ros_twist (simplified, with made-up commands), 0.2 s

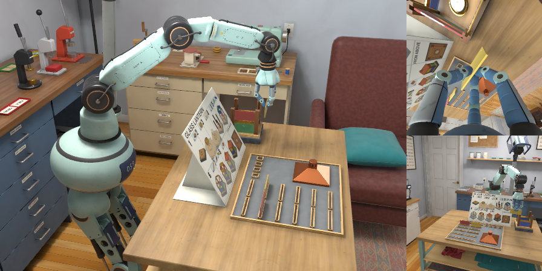R 595 258 1066, 6 -1 -100, 100 3 6, 1, tips 0 -12 146, 6 4 146, -6 4 146. Base. Camera 732 -1347 1780, -22 85 -48, 97 24 0

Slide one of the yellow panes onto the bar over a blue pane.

twist: {linear: {x: -0.051, y: 0.110, z: 0.025}, angular: {x: 0.02, y: 0.06, z: 0.02}}
gripper: {position: 0.000}
thumb: {thumb_x: 0.000, thumb_y: 0.000, thumb_z: 0.000}
index: {index_x: 0.000, index_y: 0.000, index_z: 0.000}
middle: {middle_x: 0.000, middle_y: 0.000, middle_z: 0.000}
cmd_vel: {linear: {x: 0.000, y: 0.000}, angular: {z: 0.00}}
